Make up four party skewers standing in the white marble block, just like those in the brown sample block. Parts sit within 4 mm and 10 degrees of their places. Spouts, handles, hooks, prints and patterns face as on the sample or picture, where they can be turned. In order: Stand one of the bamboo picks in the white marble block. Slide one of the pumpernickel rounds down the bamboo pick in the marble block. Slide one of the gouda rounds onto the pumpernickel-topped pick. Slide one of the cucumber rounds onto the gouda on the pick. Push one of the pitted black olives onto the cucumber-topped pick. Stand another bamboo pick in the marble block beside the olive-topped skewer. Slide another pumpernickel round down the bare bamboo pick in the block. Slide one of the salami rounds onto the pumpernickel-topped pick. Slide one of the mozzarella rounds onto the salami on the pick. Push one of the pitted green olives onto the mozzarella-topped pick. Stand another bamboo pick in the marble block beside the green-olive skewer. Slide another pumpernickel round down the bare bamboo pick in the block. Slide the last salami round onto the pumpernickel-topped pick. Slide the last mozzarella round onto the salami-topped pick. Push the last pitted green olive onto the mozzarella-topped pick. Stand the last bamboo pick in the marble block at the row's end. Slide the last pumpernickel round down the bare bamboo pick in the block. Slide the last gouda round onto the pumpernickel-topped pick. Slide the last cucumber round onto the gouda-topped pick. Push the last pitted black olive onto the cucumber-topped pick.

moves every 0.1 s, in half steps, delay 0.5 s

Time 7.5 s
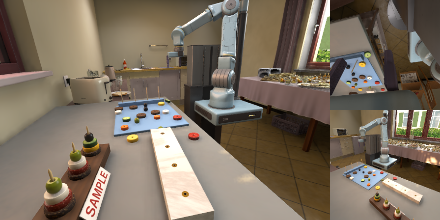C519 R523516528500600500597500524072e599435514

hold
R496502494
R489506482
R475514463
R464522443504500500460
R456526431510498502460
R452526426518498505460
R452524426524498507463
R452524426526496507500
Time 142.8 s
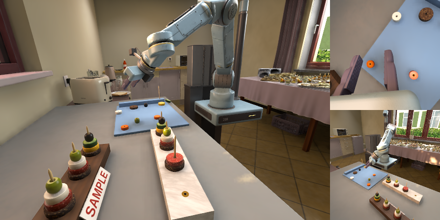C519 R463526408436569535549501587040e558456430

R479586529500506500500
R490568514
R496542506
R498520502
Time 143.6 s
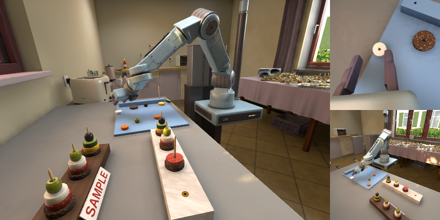C519 R445550432442567546562500578040e540470426

R486534514500504500500
R481538515500504500500
R486534512500504500500
R490522504
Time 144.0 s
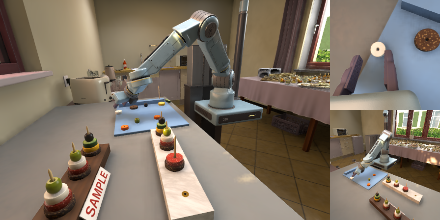C519 R445553433442567546562500578040e539471425

R490510498
hold
hold
hold
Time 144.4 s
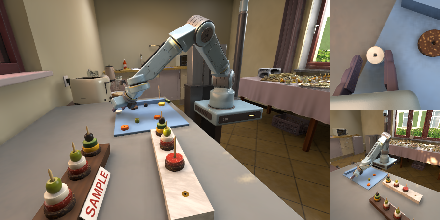C519 R442560435443567548564500577040e536476424

R500500500500500500493
hold
hold
hold
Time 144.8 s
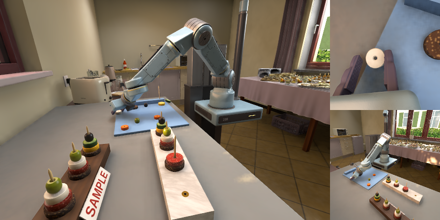C519 R440562435443567548565500576040e533478423

hold
hold
R500500500500500500497
hold
hold
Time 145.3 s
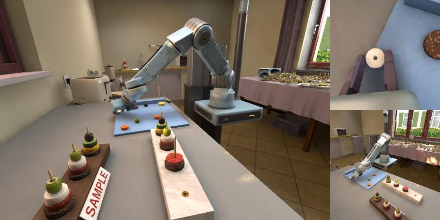C519 R440562435443567548565500576033e533478423

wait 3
R506488494
R514472486
R525452475
R535438463500498500500
R546434447500492500500
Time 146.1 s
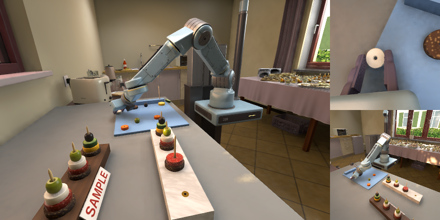C519 R440562435443567548565500576031e533478423

R550440438500490500500
R550450430500488500500
R550458426500486500500
R553466422502486500500
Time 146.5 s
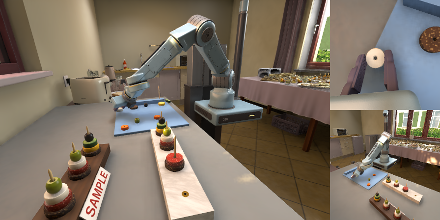C519 R443556432443567548565500576031e537474424

R555474418500486500500
R553484416500484500500
R553486416500484500500
R553490416500486500500
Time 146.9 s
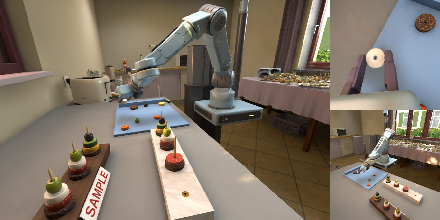C519 R454543419440567543559501581031e549466424

R551492416500486500500
R551492414500486500500
R553492414500486500500
R553492414500484500500
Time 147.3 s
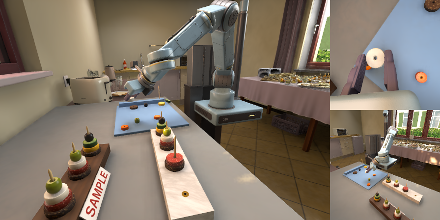C519 R466537401435567536549500587031e558463422

R551492414500484500500
R553490414500484500500
R553492416500486500500
R553492414500486500500
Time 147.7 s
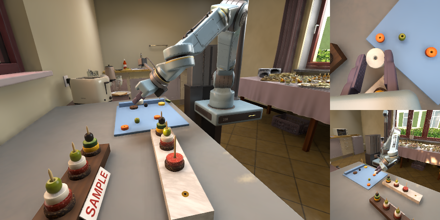C519 R477535382432567529539500592031e565464418

R553494414500484500500
R551494414500484500500
R553496414500486500500
R551502418500490500500
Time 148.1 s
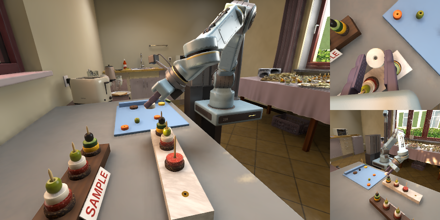C519 R489533363429567521528500596031e571468413

R546508423500494500500
R532514445
R517516471
R506510490
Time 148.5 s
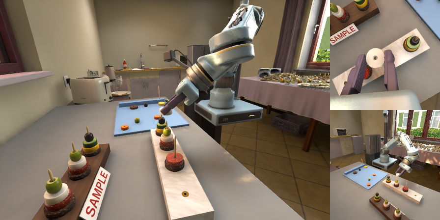C519 R501531343427567512517500599031e575475407

hold
hold
hold
R482502499
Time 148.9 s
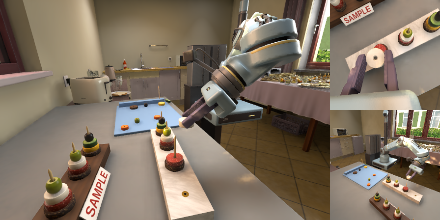C519 R511533328426567509512500599031e576487399

R466502501
R462506501
R472508501498498500500
R484514499
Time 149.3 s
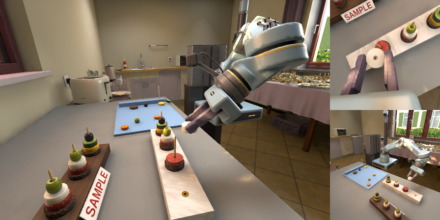C519 R512534326426567509512500599031e577489398

R496518502500500500500
R500518500
R500514500500500500509
R500508502
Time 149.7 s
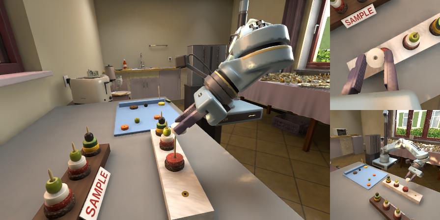C519 R506535326426567509512500599031e573491398

hold
hold
R500496500
R500478502
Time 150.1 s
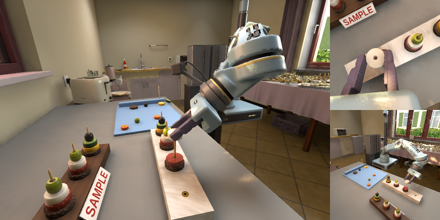C519 R504539326426567508511500599031e572492398

R500462502500500500475
R498474492
R499496480
R499506482
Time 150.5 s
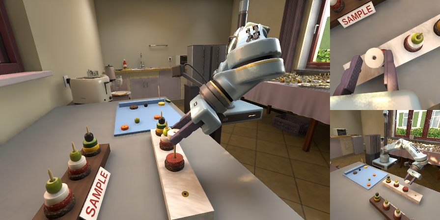C519 R505539327426567508511500599040e572491398

hold
hold
R500502500500500500496
hold
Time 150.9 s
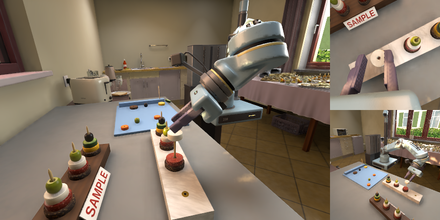C519 R504534326426567508511500599026e571491398

R500500500
hold
hold
R498510500
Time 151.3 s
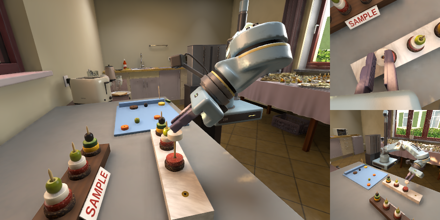C519 R504535324426567508511500599015e570495397

R498520500
R498534502
R498542502
R498548502
R498546502
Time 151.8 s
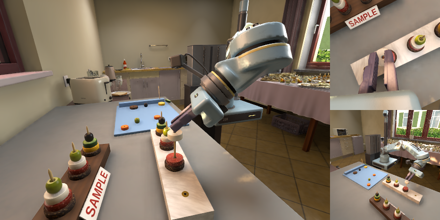C519 R504535324426567508511500599011e570495397

R498536502
R498522500
R498510500
hold
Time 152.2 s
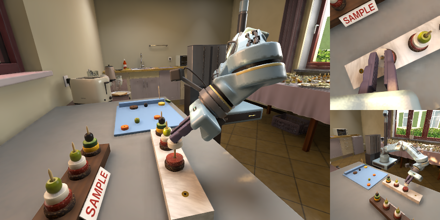C519 R504542324426567508511500599011e570496396

hold
R512492500
R530480497
R552466494
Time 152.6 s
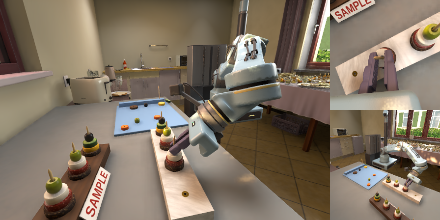C519 R503549324426567508511500599011e571498395

R560460498
R545458517500502500500
R519462543500504500518
R490468570500506498500
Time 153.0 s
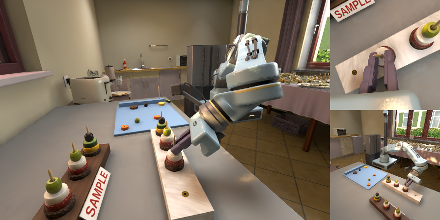C519 R505548324426567508511500599011e571498395

R467470587500510496500
R453474595500510496500
R449478594500510498500
R447480594500510498500
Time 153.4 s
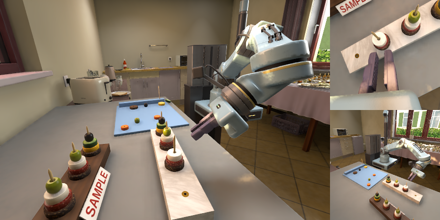C519 R515539327426567508512501599011e579490397

R445482592500510496500
R445482592500510496500
R447482592500510498500
R445484594500510498500
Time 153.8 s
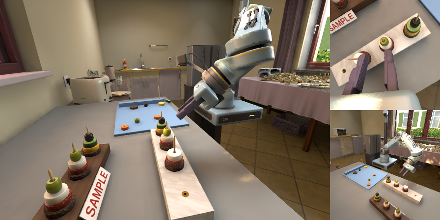C519 R508533346428568513518500598029e579474407

R443490594498510496500
R443504592498510496500
R443520588500508498500
R447544578500508498500
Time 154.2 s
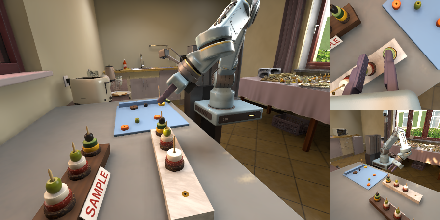C519 R496529366431570518526500597029e575462417

R456564569498510498500
R466582551500508498500
R477588531500506498500
R486570514
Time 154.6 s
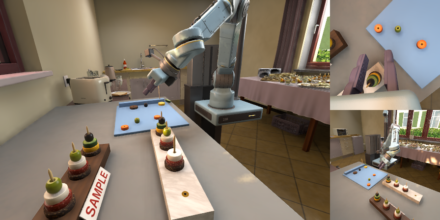C519 R483529387434572523533500594029e569455426

R494544508
R498522502
hold
hold
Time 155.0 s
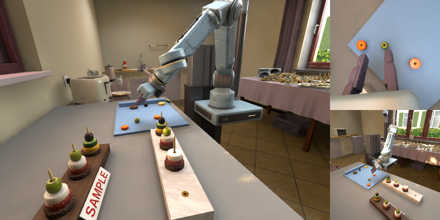C519 R474544400437573526538500592029e562458426

hold
hold
R492518504
R484534509
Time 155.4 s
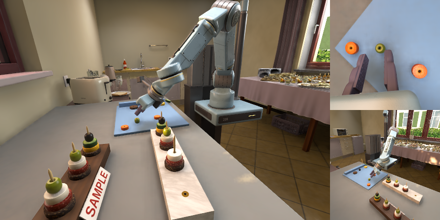C519 R472552401437573527539500592029e559463421

R480540509
R484534507
R488524502
R492512496
hold
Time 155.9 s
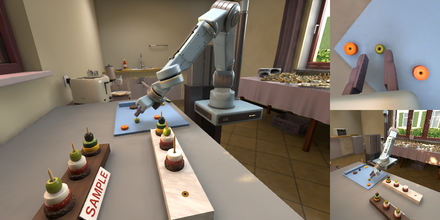C519 R471555402437573527539500592029e558464421

hold
hold
R500500500500500500489
hold
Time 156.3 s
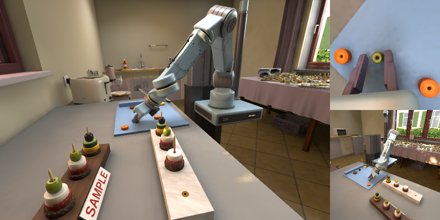C519 R468561403437573527539500592029e555469418

hold
hold
R500500500500500500495
hold
hold
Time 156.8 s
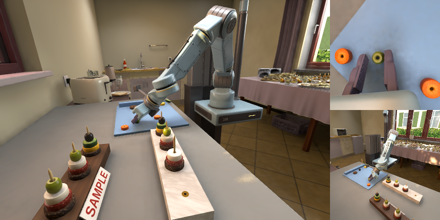C519 R468561403437573527539500592029e554470417

R500500500500500500507
hold
hold
hold
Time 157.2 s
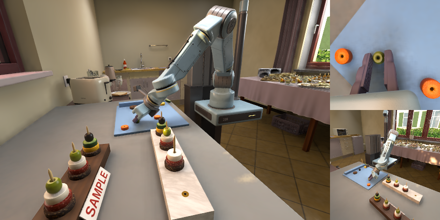C519 R468561403437573527539500592020e554470417

hold
R508484496
R516466493e522480507
R531442483500496500500
R543426471500492500500
R549418460500486500500
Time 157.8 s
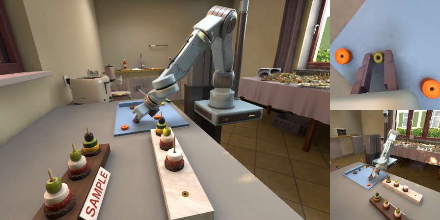C519 R468561403437573527539500592020e554470417

R552422448500480500500
R550432436500478500500
R550442428500476500500
R547454417500476500500
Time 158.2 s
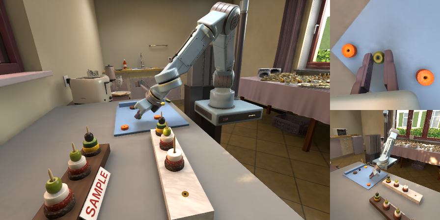C519 R471554401437573526538500593020e559465419

R547464411500476500500
R543478405500476500500
R539488403500476500500
R537494399500476500500
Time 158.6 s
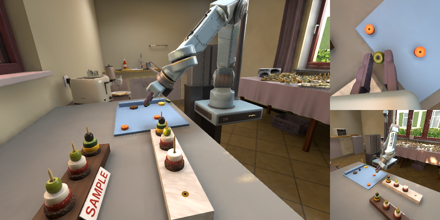C519 R483538390434573517525500597020e568456426

R537498397500476500500
R535502397500476500500
R535506399500478500500
R535510401498480500500
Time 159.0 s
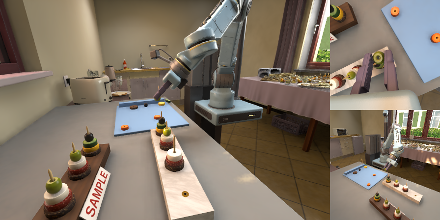C519 R493529370432573505507500600020e572455426

R533514409498484500500
R522518435500490500500
R513520462
R505512484
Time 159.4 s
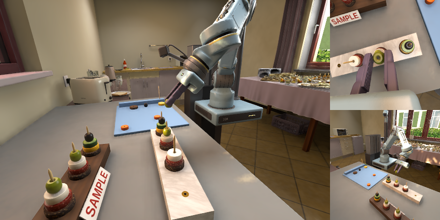C519 R501529348432573493489499599020e573461418

hold
hold
R500500502
hold
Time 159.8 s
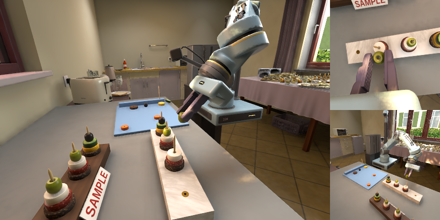C519 R508532329434573485477499597020e572472409

R492502498
R480502493
R472504491
R472508491
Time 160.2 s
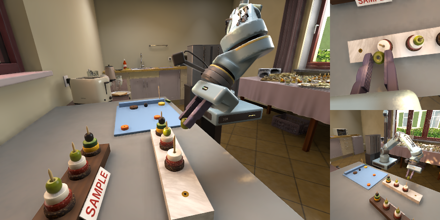C519 R509534327434573485477500597020e572474408

R480512493
R492516498
R498522500
R500530500
R500538502
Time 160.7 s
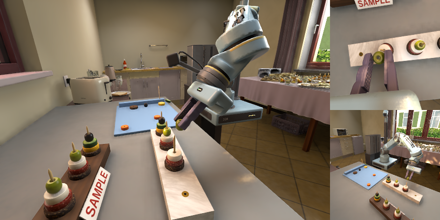C519 R505534326434573485477499597020e570476407

R500544504
R498538502
R498526500500500500500
R500514500
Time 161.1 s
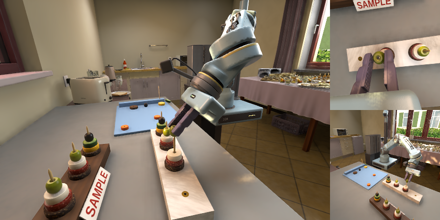C519 R503538325434573485477500597020e568479405

hold
R500500500
hold
hold
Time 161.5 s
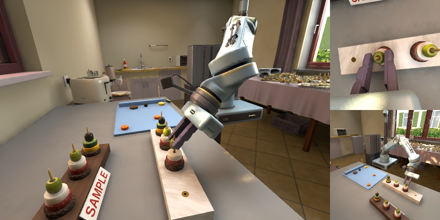C519 R503546325434573485477500597020e568481404

R500500500500500500510
hold
hold
hold
hold
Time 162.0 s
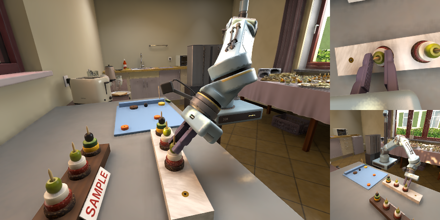C519 R503548325434573484477500597020e568482403

hold
R510490506
R522480513
R531476521
R529480531500502500500
R516484557500506500500
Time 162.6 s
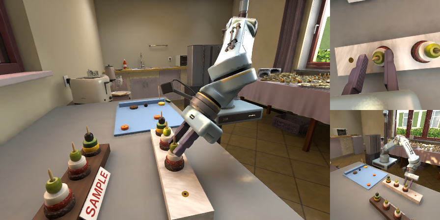C519 R503548325434573484477500597030e568482403

R505490582500510500485
R495498596500518500500
R493502598500526500500
R489502598502530500500
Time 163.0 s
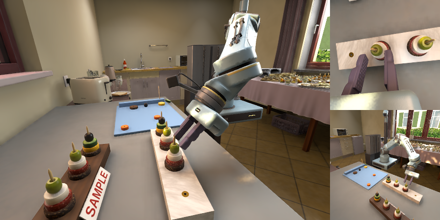C519 R507544328434573484477500597030e571477406

R489502598502532500500
R487504596500532500500
R487504596500534500500
R489502596500534500500
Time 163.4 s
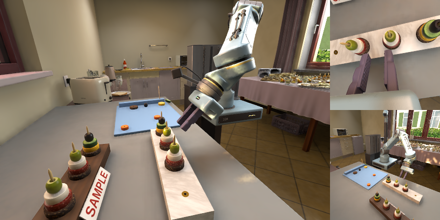C519 R508542344432573489485500599019e577466414

R489504596502532500500
R487504596502532500500
R487504596500532500500
R489504596500532500500
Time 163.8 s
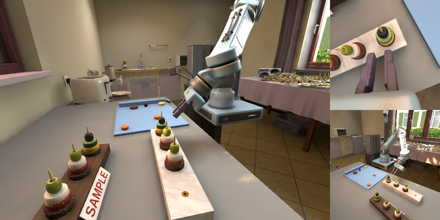C519 R506543366432573505508501600015e579460419

R489504596500532500500
R487504596500532500500
R487502596500532500500
R489502594502532500500
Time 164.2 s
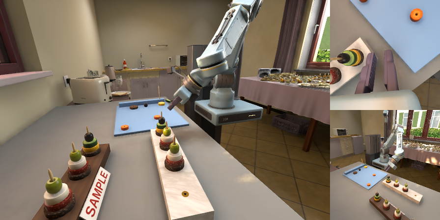C519 R503543387435573522532500595015e580456424

R489504592502532498500
R489504596500532500500e484494511
R489504596500532500500e484496511
R491502594500532500500
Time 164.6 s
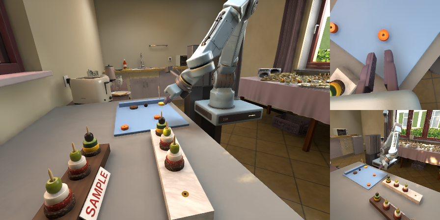C519 R500544408442573536554501584015e578452428

R487502596500532500500
R489504596500530500500
R489504596500528500500
R487502598500522500500
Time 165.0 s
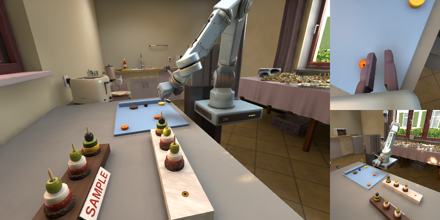C519 R498545429453573549573501568015e574450431

R489502592500516500500
R492502570
R495502544
R497500520
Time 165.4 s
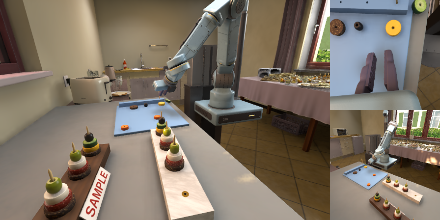C519 R495545450466573559587501549015e568450435

hold
hold
hold
hold
